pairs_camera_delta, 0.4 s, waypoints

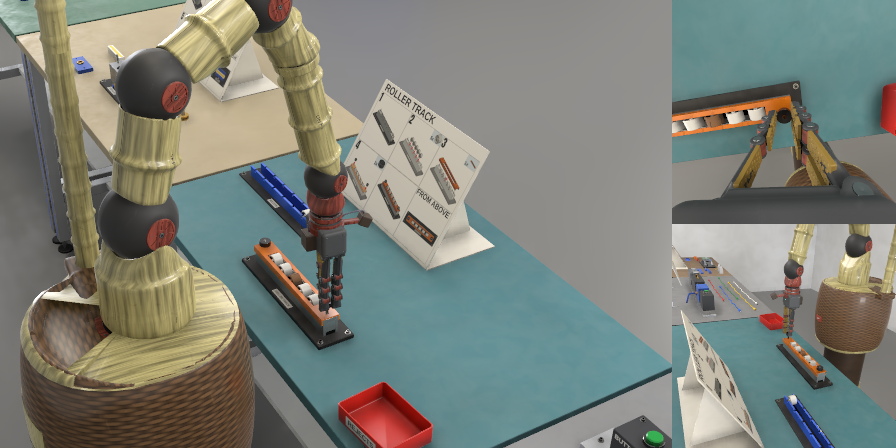R -19 145 2116, 0 84 54, 39 50 -78, 23. Camera 1372, 0 -84 -55

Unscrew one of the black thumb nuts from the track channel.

position x=+25 y=-25 z=+2 rotation rx=+0.0 ry=+23.3 rz=+15.1 grip=-8
